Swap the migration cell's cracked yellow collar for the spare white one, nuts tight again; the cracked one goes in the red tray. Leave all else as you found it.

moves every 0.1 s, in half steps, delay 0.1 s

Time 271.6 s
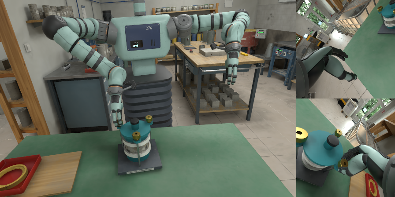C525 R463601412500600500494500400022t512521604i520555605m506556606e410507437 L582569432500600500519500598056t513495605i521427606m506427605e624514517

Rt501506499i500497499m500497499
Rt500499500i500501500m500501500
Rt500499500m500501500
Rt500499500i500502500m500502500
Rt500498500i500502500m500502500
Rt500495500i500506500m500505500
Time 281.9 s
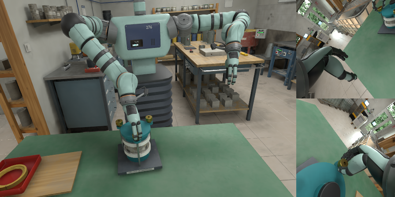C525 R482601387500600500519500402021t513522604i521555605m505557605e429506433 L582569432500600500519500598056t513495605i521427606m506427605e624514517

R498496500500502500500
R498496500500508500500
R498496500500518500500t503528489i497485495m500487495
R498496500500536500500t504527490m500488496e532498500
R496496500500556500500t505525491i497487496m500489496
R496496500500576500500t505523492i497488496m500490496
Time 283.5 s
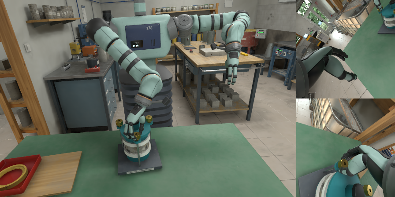C525 R483602386500600500424500435021t509521604i521554605m505557605e451512435 L582569431500600500519500598056t513495605i521427606m506427605e624515517

R498496502500572500500t510524492
R498496502500568500500
R496496504498542500500
R496496504t513523492
hold
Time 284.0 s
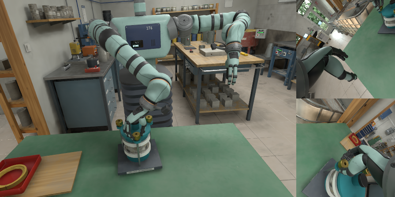C525 R482602386500600500401500484021t508522604i521554605m506558605e461522438 L582569431500600500519500598056t513495605i521427606m506427605e624515517

Rt514523492
Rt509517495i497492497m499491497
Rt497505499i499498499m500497499
Rt493499500i500501500m500501500
Rt494498500i501502500m500501500
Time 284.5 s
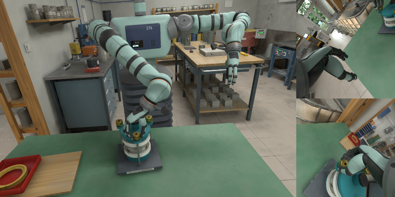C525 R482602386500600500401500485023t513521604i521554605m505559605e461522438 L582569431500600500519500598056t513495605i521427606m506427605e624514517

R497496506t495498500i500502500m500502500
Rt497497500i500502500m500502500
Rt499495500i500507500m500505500
Rt502490500i500514500m500510500
Rt503488500i499516500m500513500
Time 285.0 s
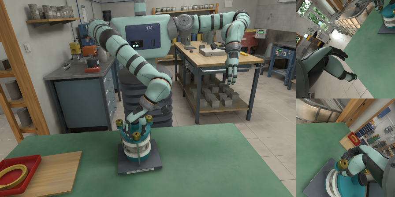C525 R482601386500600500401500485032t508517604i521560606m505563606e461522438 L582569432500600500519500598056t513495605i521427606m506427605e624515517

Rt503491500i499510500m500508500
Rt502495500
Rt502498500
hold
hold
R498494502
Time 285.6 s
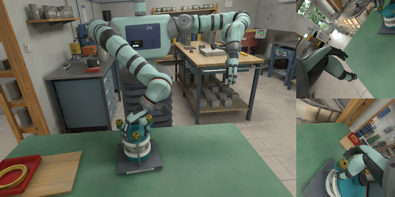C525 R482601386500600500401500485054t513506605i521573606m505573606e461522438 L582569432500600500519500598056t513495605i521427606m506427605e624515517

R498478502500496500500
R496464504500486500500
R499464510500458500500e475432491
R502472518502428500500
R505480526502408500500
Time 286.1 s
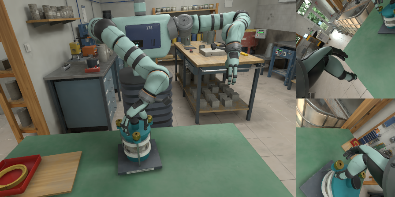C525 R483595387500600500408499462054t513506605i521573606m505573606e457513437 L582569431500600500519500598056t513495605i521427606m506427605e624515517

R510488531502398500500
R510490535502394500500
R510494535502392500500
R510496535502392500500
R510498535502394498500e419498499
